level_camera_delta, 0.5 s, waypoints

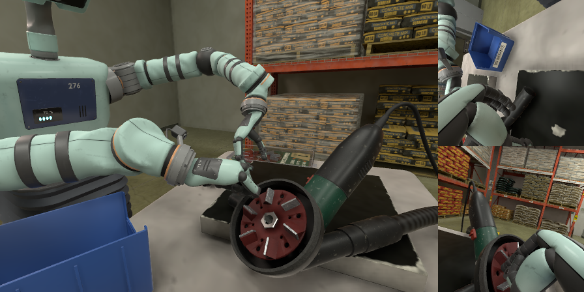R 48 186 347, 56 75 34, 77 -32 -55, 0, tips 18 37 67, 14 43 105, 5 37 63. L 83 186 513, 39 90 -19, 75 -18 64, 46, tips 12 -10 104, 18 -69 105, 3 -69 105. Camera 1066, -1 27 96, 100 3 0

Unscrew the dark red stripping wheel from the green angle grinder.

R501502502500500500500t500501501i500503499m500500500 L466543431500500500502t500501500i500500500m500499500
